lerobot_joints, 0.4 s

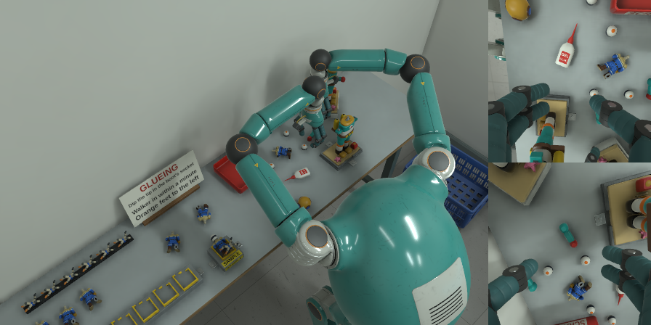R joints 137 63 -93 88 -68 89 56, 559 -162 146, -2 -1 -100, -100 6 2, 69, tips 0 -43 143, 12 43 145, -12 43 145. L joints 135 38 -72 93 -72 97 96, 449 -42 180, 0 0 -100, 99 16 0, 44, tips 0 31 146, 12 -30 147, -12 -30 147. Torso joints 337. Base. Camera -365 696 1475, 52 -31 -80, -54 -84 -3
{"right_j1.pos": 136.8, "right_j2.pos": 62.7, "right_j3.pos": -92.9, "right_j4.pos": 88.0, "right_j5.pos": -68.2, "right_j6.pos": 89.2, "right_j7.pos": 55.9, "right_grip.pos": 55, "right_thumb_x.pos": 0.0, "right_thumb_y.pos": -43.3, "right_thumb_z.pos": 143.0, "right_index_x.pos": 11.5, "right_index_y.pos": 42.7, "right_index_z.pos": 144.6, "right_middle_x.pos": -11.5, "right_middle_y.pos": 42.7, "right_middle_z.pos": 144.6, "left_j1.pos": 135.4, "left_j2.pos": 38.0, "left_j3.pos": -71.9, "left_j4.pos": 92.5, "left_j5.pos": -71.6, "left_j6.pos": 97.3, "left_j7.pos": 95.6, "left_grip.pos": 35, "left_thumb_x.pos": 0.0, "left_thumb_y.pos": 30.9, "left_thumb_z.pos": 145.6, "left_index_x.pos": 11.5, "left_index_y.pos": -29.8, "left_index_z.pos": 146.6, "left_middle_x.pos": -11.5, "left_middle_y.pos": -30.0, "left_middle_z.pos": 146.9, "t1.pos": 337.2, "forward.pos": 0.0, "left.pos": 0.0, "turn_left.pos": 0.0}

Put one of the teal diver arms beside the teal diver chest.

{"right_j1.pos": 135.3, "right_j2.pos": 62.4, "right_j3.pos": -98.5, "right_j4.pos": 91.0, "right_j5.pos": -69.5, "right_j6.pos": 81.6, "right_j7.pos": 98.3, "right_grip.pos": 54, "right_thumb_x.pos": 0.0, "right_thumb_y.pos": -43.1, "right_thumb_z.pos": 142.6, "right_index_x.pos": 11.5, "right_index_y.pos": 42.6, "right_index_z.pos": 144.7, "right_middle_x.pos": -11.5, "right_middle_y.pos": 42.6, "right_middle_z.pos": 144.7, "left_j1.pos": 135.3, "left_j2.pos": 38.0, "left_j3.pos": -71.9, "left_j4.pos": 92.5, "left_j5.pos": -71.6, "left_j6.pos": 97.3, "left_j7.pos": 95.6, "left_grip.pos": 35, "left_thumb_x.pos": 0.0, "left_thumb_y.pos": 31.0, "left_thumb_z.pos": 145.6, "left_index_x.pos": 11.5, "left_index_y.pos": -30.3, "left_index_z.pos": 146.6, "left_middle_x.pos": -11.5, "left_middle_y.pos": -30.2, "left_middle_z.pos": 146.9, "t1.pos": 337.8, "forward.pos": 0.0, "left.pos": 0.0, "turn_left.pos": 0.0}
